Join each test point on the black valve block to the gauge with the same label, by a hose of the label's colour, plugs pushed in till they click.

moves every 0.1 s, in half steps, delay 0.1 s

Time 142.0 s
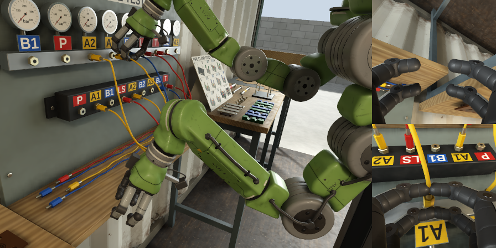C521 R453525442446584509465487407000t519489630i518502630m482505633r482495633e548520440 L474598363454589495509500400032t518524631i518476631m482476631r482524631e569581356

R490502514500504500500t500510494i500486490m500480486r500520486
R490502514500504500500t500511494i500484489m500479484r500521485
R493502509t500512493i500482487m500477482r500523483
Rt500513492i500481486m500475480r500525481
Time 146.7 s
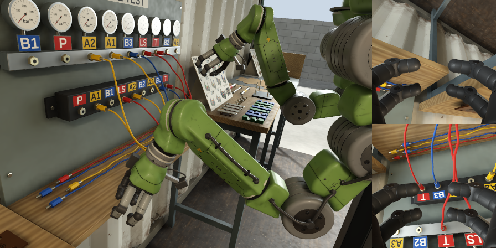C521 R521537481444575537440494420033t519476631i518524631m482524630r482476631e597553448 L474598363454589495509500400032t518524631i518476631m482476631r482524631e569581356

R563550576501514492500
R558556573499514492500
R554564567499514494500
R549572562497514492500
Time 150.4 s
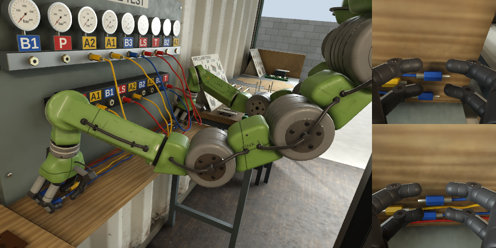C521 R501608525480598509457500410025t519480630i518521631m482520630r482480631e576560475 L431608378484598508457500410024t518520631i518480631m482480631r482520631e517558363

R496520503497500492500t500502500 L499520504497500492500t500498500
R517518494497500492500t500500499i500497499m500497499r500504499 L520516497497500494500t500497498i500507497m500507497r500493497
R529510490497498490500t500506496i500489494m500488494r500512494 L534508495497502496500t500499500i500501500m500501500r500499500
R537506489497490492500t500501499i500498499m500498499r500502499 L540502497497512496500t500497498i500506497m500506497r500494497
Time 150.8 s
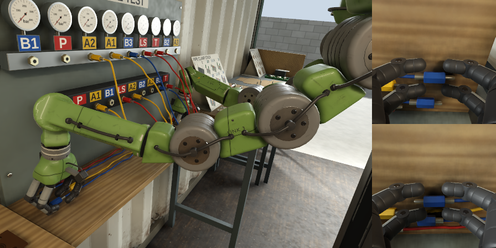C521 R499612526488599506457500410019t519482630i518517630m482517630r482483630e570556478 L429613379491599505457500410017t518517630i518484630m482484630r482516630e511553364

R535500493497480494500t500500502i500503502m500503502r500497502 L540502499497522496500t500500501i500497501m500497501r500503501
R534500497497470496500 L537500503498530498500
R530498500498466498500t500499501 L535500503500534498500i500496502
R530500500500466498500 L531498504500534498500
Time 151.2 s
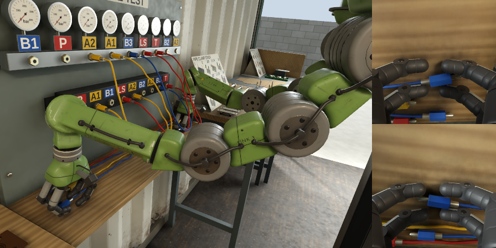C521 R506613524492600502470500405017t519483631i518516630m482516630r482485630e574558477 L437613379493600504444500417015t518516630i518485630m482485629r482516630e517558364

R528498500500466498500r500499500 L529498502500534500500m500499501
R528498500500464500500 L529498504500536500500
R526498500500464500500 L529500504500536500500
R526500498500466500500 L529500504500534500500
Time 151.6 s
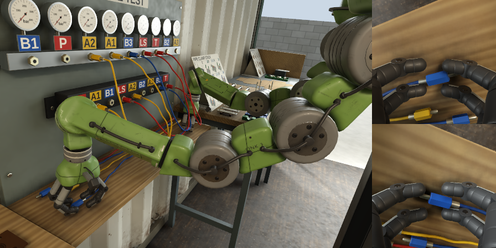C521 R512613525492600500495500400018t519483630i518517631m482517630r482483631e577559477 L443613380495600506425500434018t518517631i518483631m482483630r482517630e522561364

R524498501500468500500 L529500502500532500500m500499501
R524500501500470500500 L525498503500530500500
R518498500500476500500 L520498501500524498500
R510498499500486500500 L512498500500514498500
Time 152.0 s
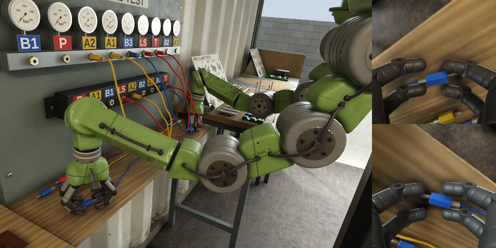C521 R517613525493600498519500402018t519483630i518517631m482517630r482483631e581560476 L448613381496600507411500454018t518517631i518483631m482483631r482517630e526564363

R504498499
hold
hold
hold
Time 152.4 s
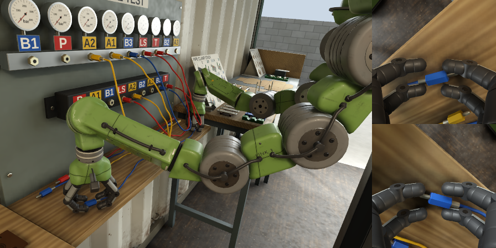C521 R518613525493600498525500403018t519483630i518517631m482517630r482483631e581560476 L450613381498600507409501459018t518517631i518483631m482483631r482517630e526564363

hold
L502498498m500501500
R502500498
hold
R502498498
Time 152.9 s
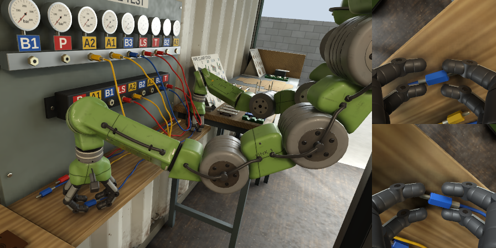C521 R518613525493600498525500403018t519483630i518517631m482517630r482483631e581560476 L450613381498600507409501459018t518517631i518483631m482483631r482517630e526564363

hold
hold
R502480498t500498500i500503500m500503500r500497500 L502480500t500503500i500497500m500497500r500503501
R502462498500504500500t500492500i500509500m500508500r500492500 L502462500500496502500t500509500i500492500m500490500r500508501
R500464498503514506500i500508500m500508500r500492500 L502464500503486506500i500492500m500491500r500508500
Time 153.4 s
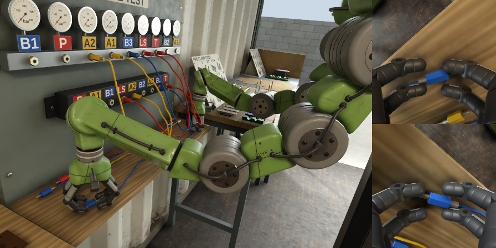C521 R518612524493600498525500403019t519482630i518517631m482518630r482482631e581560476 L450612381498600507409501459019t518517631i518483631m482483631r482518630e526563363

R500476498503526510500 L504476501505474509500
R502486498504532512500 L504486501505468509500m500498500
R500490498504534512500 L502490502508466511500
R500494498506534511500 L501494504508466511500
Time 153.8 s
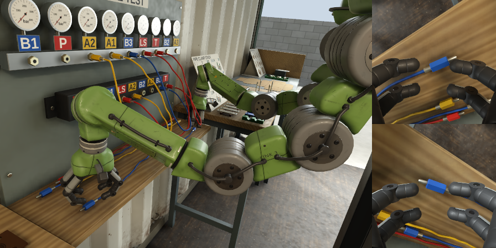C521 R518606524487599502509503400034t519475630i518525631m482525631r482475631e583561474 L450606381491599508417497445035t518526631i518475631m482474631r482525630e529565363

R497494496506534511500 L501496504506466511500
R499496496504534512500 L503496504506466511500
R499496496504534514500 L502494502508466511500
R499496496506534513500 L503494504508466511500
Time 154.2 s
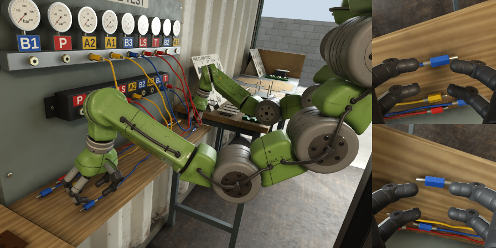C521 R517605524480598509484506402035t519475630i518525631m482525631r482475631e587565471 L449605382480598509433494426035t518526631i518475631m482474631r482526630e534569363

R497496496506534511500 L503496504508466511500
R498496498506534511500 L503496504506466511500
R499496496506534511500 L503496504506466511500
R499496496506534511500 L503496504506466511500
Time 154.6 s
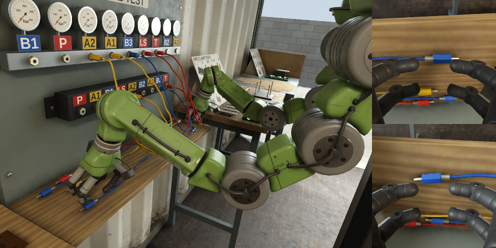C521 R516604524475595519459507409035t519475630i518525631m482525631r482475631e590569467 L449604383470595508455493411035t518526631i518475631m482474631r482526630e539572363

R497494496504534514500 L503496504508466511500
R499496496504534514500 L501494504508466513500
R497496496506534511500 L501496504506466511500
R498494498506534511500 L503496504506466511500
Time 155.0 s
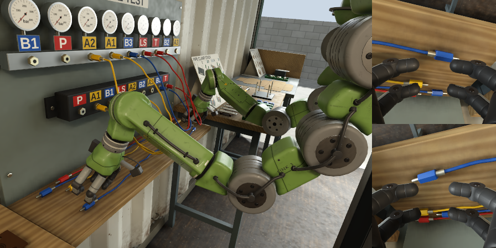C521 R516604523472592528437505423035t519475630i518525631m482525631r482475631e592572463 L449603384460592504479495402035t518526631i518475631m482474631r482526630e543575363

R498496498506534511500 L503496504508466511500
R499496496506532511500 L503496504508468511500
R499496496503526510500 L500496502505472509500
R500496498503516506500 L502498502503484506500
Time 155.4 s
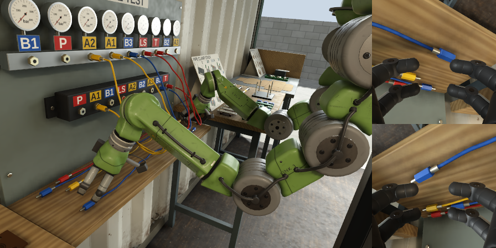C521 R515603523473588538420502441035t519475630i518525631m482525631r482475631e593573460 L449603385453588497504499400035t518526631i518475631m482474631r482526630e546576364

L502498500
hold
hold
R503506495 L498504498t500502500i500498500m500498500r500502500
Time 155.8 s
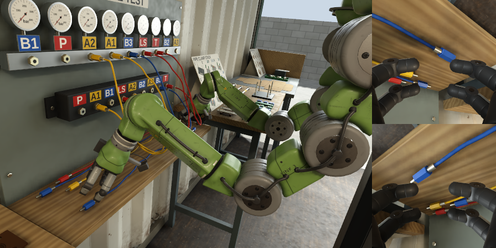C521 R515602523474587541416500447035t519475630i518525631m482525631r482475631e593574459 L449603385451587495511500401035t518526631i518475631m482474631r482526630e547577365

R503512492 L496512499
R503520492498500500500 L494520499i500498500
R503524492 L494524499
R503528494 L498528498
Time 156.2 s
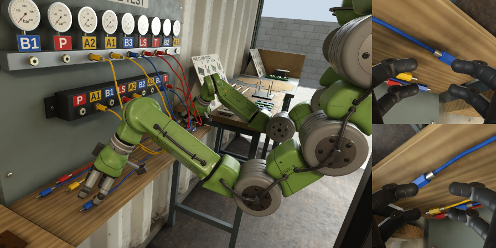C521 R515606522474588541415500447035t519475630i518525631m482525631r482475631e594574459 L447606385451587495511500401039t518528631i518473631m482473631r482527631e547577365

R503528495 L500526498500500500500
R504522497 L500520498
R502514500 L500514500
L502506500
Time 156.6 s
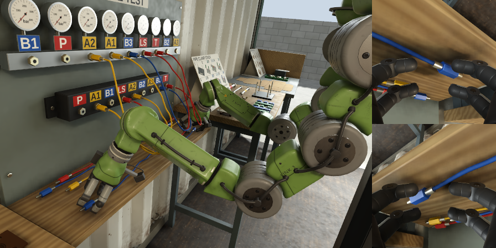C521 R515611521474588541416500446034t519475630i518525631m482525631r482475631e596576457 L447611384452587495511500401039t518528631i518472631m482472631r482527631e547578364

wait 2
Ri500500501
Rt500504501i500498501m500497500r500503500 Lt500496500i500502500m500503499r500497500
Rt500506501i500496501m500495500r500505500 Lt500494500i500505500m500506499r500495500
Ri500495501r500505500
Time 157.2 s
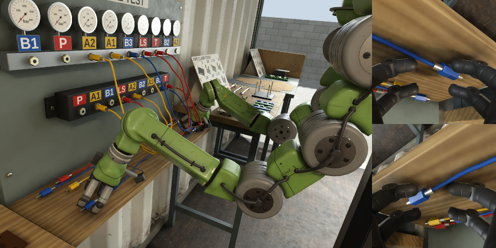C521 R515611521474588540416499446033t519476630i518525630m482525631r482475631e596576458 L447611384452587495511500401038t518527631i518473630m482473631r482527631e547578364

Ri500495500m500495500r500505500 Li500505500m500505500r500495500
Ri500495500m500495500r500505500 Li500504500m500505500r500495500
Rt500501500i500495500m500495500r500505500 Lt500499500i500504500m500505500r500495500
R502504498t500502500i500496500m500495500r500505500 Lt500498500i500504500m500505500r500495500
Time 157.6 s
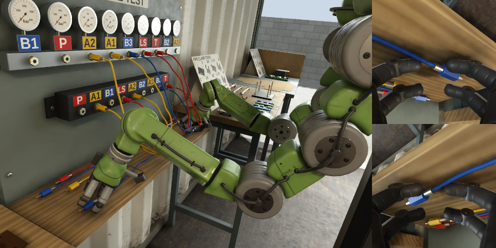C521 R515611521474588541416500446023t519481630i518519630m482519631r482481631e596576458 L447611384452587495511500401027t518522630i518478630m482479630r482521630e548578364

Rt500503501i500496501m500495500r500505500 Lt500497500i500504500m500505500r500495500
Rt500503501i500496501m500495500r500505500 Lt500496500i500504500m500505500r500495500
Rt500503501i500496501m500495500r500505500 Lt500496500i500504500m500505500r500495500
Rt500504500i500495500m500495500r500505500 Lt500496501i500504501m500505500r500495500
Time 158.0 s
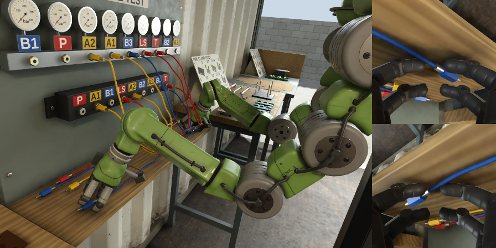C521 R515611521474588541416500446015t519484630i518515630m482513631r482487631e596576457 L447611384452587495511500401020t518519630i518482630m482485630r482515630e548578364

Rt500504500i500495500m500495500r500505500 Lt500496501i500504501m500505500r500495500
Rt500504500i500495500m500495500r500505500 Lt500496500i500504500m500505500r500495500
Rt500504501i500495501m500495500r500505500 Lt500496500i500505500m500505500r500495500
Rt500504501m500495500r500506500 Lt500496500i500505500m500505500r500495500
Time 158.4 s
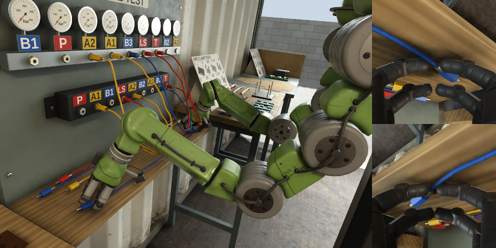C521 R515611521474588541416500446007t518488630i518510630m482507631r482493631e596576457 L447611384452587495511500401011t518514630i518486630m482491630r482509631e548578364

Rt500504500i500495500m500494499r500506499 Lt500496500i500505500m500505500r500495500
Rt500505500i500499500m500494499 Lt500496500i500505500m500505500r500494500
Rt500503500i500499499r500506498 Lt500495500i500505500m500506499r500494499
Rt500505497i500491495m500490493r500511493 Lt500495500i500501500
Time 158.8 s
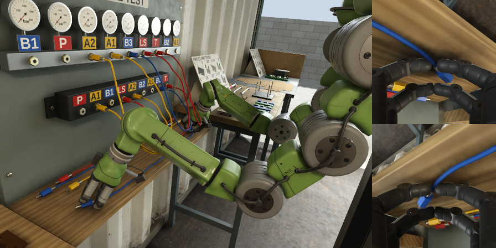C521 R515611521474588541416499446002t518491631i518509631m482506633r482494633e596576457 L447611384452587495511500401004t518510631i518490631m482494632r482506632e547578364

Rt500509494i500483490m500482487r500519487 Lt500495500r500494498
Rt500513491i500478485m500477482r500523481 Lt500495496i500509495m500511493r500489493
Ri500480487 Lt500491493i500517490m500518487r500481487
R502500500m500478483 Lt500487490i500523485m500524481r500476481
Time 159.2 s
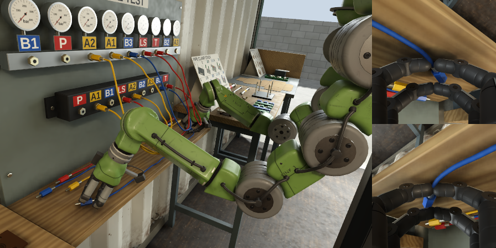C521 R515611521474588540415500447000t518493629i518506629m482505632r482495632e596576457 L447611384452587495511500401002t518507631i518489631m482494633r482506633e547578364

R504494497 L504492499m500523482
R505486495 L508484501t501488491
R507476493r500523483 L508474501
R507472493 L510470499t501489492i500519488m500521484r500479484
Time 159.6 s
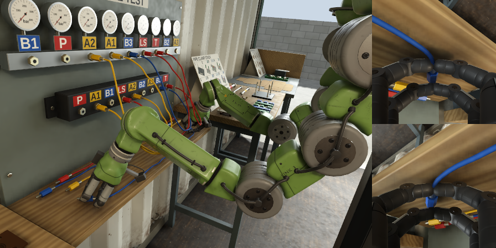C521 R515610521474588540415500447000t518493630i518506630m482505631r482495632e596576457 L448610385452587495511500401000t518506630i518491630m482495632r482505632e548578364

R505478495t500508495i500485491m500482489r500518488 L508478499t500493495i500514493m500516490r500484489
Rt500505497i500491495m500488493r500513492 L504492499t500495497i500510495m500513492r500487492
hold
hold
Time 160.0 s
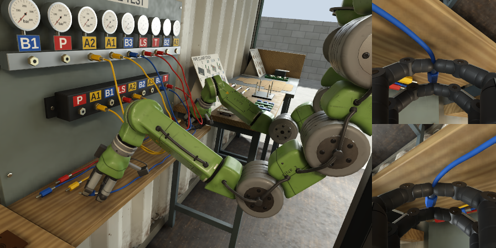C521 R516606520474588541416500446000t519493630i518506630m482505632r482495632e596575457 L449606385452587495511500401000t518507630i518492630m482495632r482505632e548577364

Ri500490494
hold
R502498500
hold
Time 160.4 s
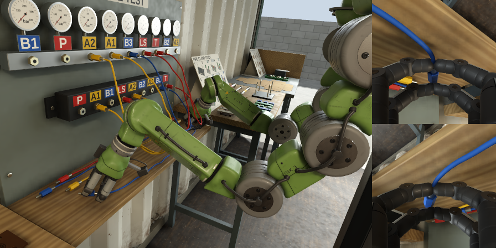C521 R516607520474588541416500447000t519493630i518506630m482505632r482495632e596575457 L449606385452587495511500401000t518507630i518492630m482495632r482505632e548577364

hold
hold
hold
hold
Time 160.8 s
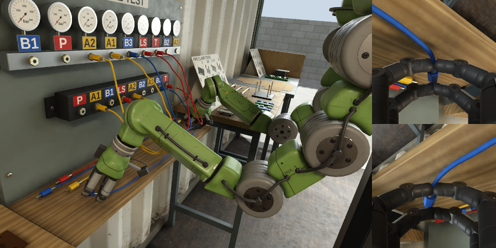C521 R516607520474588541416500447000t519493630i518506630m482505632r482495632e596575457 L449606385452587495511500401000t518507630i518492630m482495632r482505632e548577364

hold
hold
hold
hold
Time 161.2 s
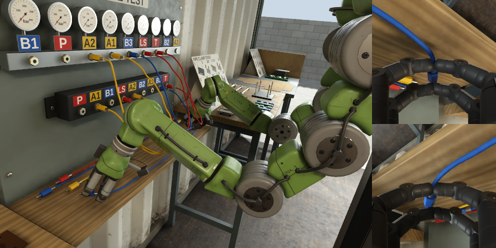C521 R516606520474588541416500447000t519493630i518506630m482505632r482495632e596575457 L449606385452587495511500401000t518507630i518492630m482495632r482505632e548577364

hold
hold
R506498497500498500500 L506498497
R522496485502496502500 L527496490498504500500
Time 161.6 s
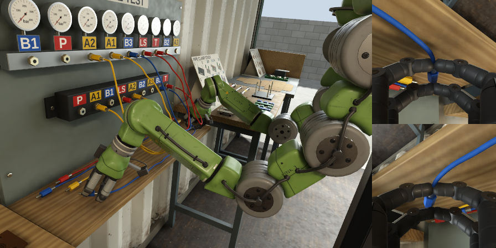C521 R516606520474588541416500446000t519493630i518506630m482505632r482495632e596575457 L449606385452587495511500401000t518507630i518492630m482495632r482505632e548577364

R545494472502494502500 L552494481498506502500
R565492459502490502500 L577492471501508504500
R576490451504490501500t500506496i500489494m500486492r500514491 L592490467501510504500t500494496i500511494m500514491r500486491
R580486449505488503500t500507495i500487492m500484490r500516489 L598488466499512504500t500493495i500513493m500516490r500484489
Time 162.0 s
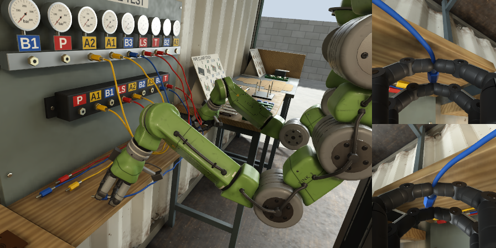C521 R526605513471587540419500442000t519493630i518506630m482505632r482495632e605578452 L461605381450586497506500400000t518507630i518492630m482495632r482505632e557580361

R578480451505488503500t500509494i500486490m500482488r500518487 L595482471499512504500t500491494i500515491m500518488r500482487
R571462456502488502500t500510493i500484489m500481486r500520486 L588462478501512504500t500490493i500516489m500519486r500480486
R557440460502488502500t500511492i500482487m500479485r500522484 L575440488500512502500t500489492i500518488m500521485r500478484
R537416473502490502500t500512491i500480486m500477483r500523482 L552416499498512502500t500488491i500520486m500523483r500477482
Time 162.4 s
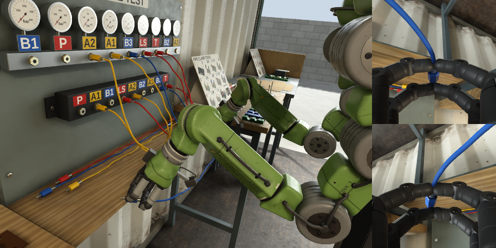C521 R542599503465585540424499435000t519493630i518506630m482505632r482495632e622578442 L480599375447585501497500400000t518507630i518492630m482495632r482505632e577582354

R518400485502492502500 L532402510500510502500
R499392496504494501500 L511396519500506502500
R488390502505494503500 L499396520500506502500
R480390505505494505500 L489396522501506504500
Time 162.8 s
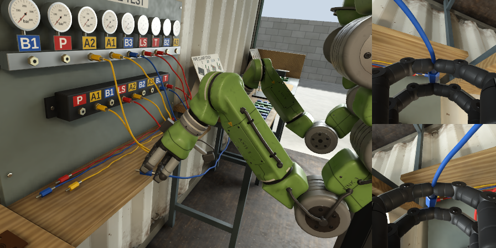C521 R544578500461583540428500431000t519493630i518506630m482505632r482495632e622574442 L486579377445583504491499400000t518507630i518492630m482495632r482505632e576578355

R478392505507496505500t500511493i500483488m500480486r500521485 L485400522501504504500t500489492i500518488m500521485r500479484
R475392505507496507500t500507496i500488493m500485491r500516490 L483402524501504504500t500493495i500512493m500515490r500484490
R471394506507494507500t500505497i500491494m500487492r500513492 L486406532501504506500t500495497i500510495m500513493r500487492
R467404509507492507500 L497418555503508506500t500494496m500513492
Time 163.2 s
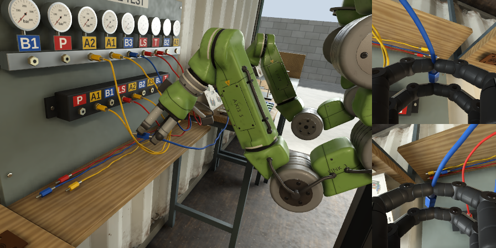C521 R539555502456579542430500428000t519493630i518506631m482505632r482495632e611566449 L482558383443582506488499401000t518507630i518492630m482495632r482505632e563568360

R467414509507492507500i500490494m500487492 L509432578505510503500t500494496
R471430510505490507500 L521450592505512503500
R473444508503488506500 L528462599505512503500
R475456507503488504500 L534474602504512501500t500493495i500512493m500515490r500484490
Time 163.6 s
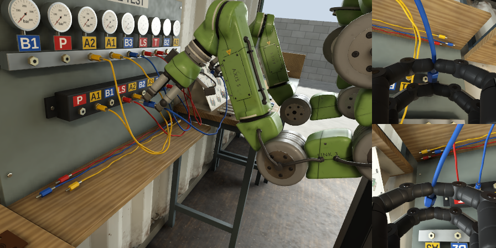C521 R532539504450575542435500424000t519493630i518506631m482505632r482495632e601556454 L484545400441580512481501402000t518507631i518492631m482495632r482505633e558558366

R477462507503488504500 L536480602504512499500i500511493m500514491r500485490
R479468507503488504500 L538486600504512499500t500492495i500513492m500516490r500484489
R481472507503488504500e489476512 L538490600506512501500t500493495i500511493m500514490r500485490
R481474507500488502500 L538492602506512501500t500492495i500513492m500516490r500484489
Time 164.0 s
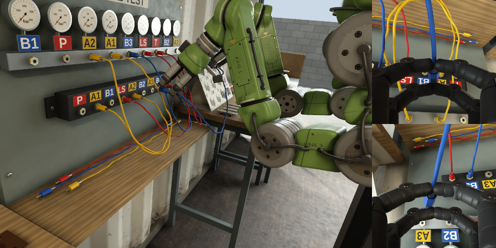C521 R526531505445574539442500418000t519493630i518506631m482505632r482495632e595551459 L491542422443580518473503404000t518507631i518492631m482495632r482505633e557554375

R478474505500490502500 L538492602506512499500t500491494i500514491m500518488r500482487
R477476507502490502500 L538494602504512499500t500490492i500516489m500519486r500480485
R475476507502488502500 L534496602504512499500t500488492i500518488m500521485r500478484
R473476510500488502500 L528500603506512497500t500487491i500520486m500523483r500477482
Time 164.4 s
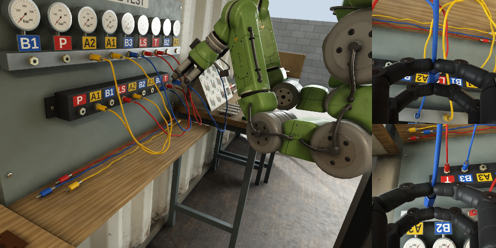C521 R521526507441573535449500414000t519493630i518506631m482505632r482495632e592546462 L499540444444579525466505406000t518507630i518492630m482495632r482505632e557552387

R471476510500490500500 L522502602506512497500
R465480511500490498500 L511506593504512497500
R459484514497492496500 L495514583504510497500
R454494518497494494500t500506496i500489493m500486491r500515491 L468528563502506498500
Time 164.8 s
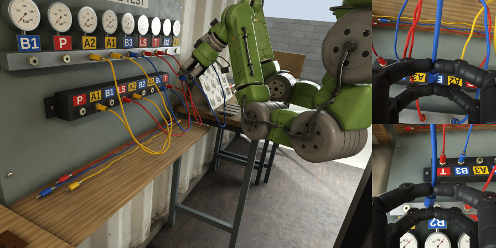C521 R514522510440574530456500410000t519493630i518506631m482505632r482495632e587541466 L503542466448580531459508409000t518507630i518492630m482495632r482505632e556551400

R448500521497496490500t500508495i500487492m500484490r500517489 L443540544501504496500
R448504519495496491500t500509494i500485490m500482488r500518487 L432546521501502496500
R454504516495496493500t500510493i500483488m500481486r500520485 L434544505501502496500
R461506513497494492500t500511492i500482487m500479485r500522484 L440542492
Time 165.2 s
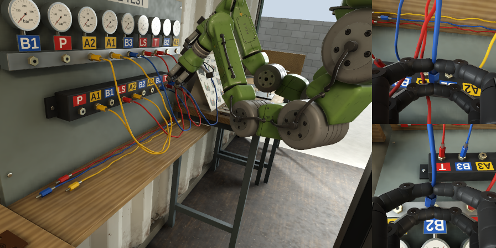C521 R503523515444579525459499409000t519493630i518506631m482505632r482495632e579534471 L492550475451581531457509410000t518507630i518492630m482495632r482505632e550552405

R469506510499492494500t500513491i500480485m500477483r500523482 L445540483500500498500
R473506508499490496500 L451536480t500489492i500518488m500521485r500479485
R479504507499492496500t500511492i500482487m500479485r500521484 L459530481t500493495i500512493m500515490r500484490
R486502504t499507496i500488492m500485491r500516490 L476518487500500500500t500494496i500510494m500513492r500487492
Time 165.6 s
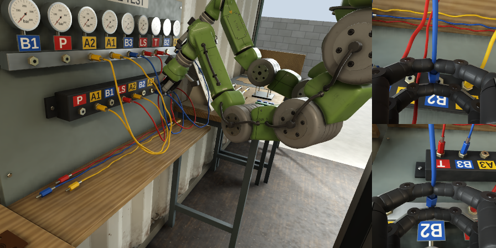C521 R496525517447582520464500407000t519493630i518506631m482505632r482495632e573530475 L481559472453582531457509410000t518507630i518492630m482495632r482505632e544554403

R496498499500498500500t499505497i500490494m500487493r500513492
hold
Rm500487492
hold
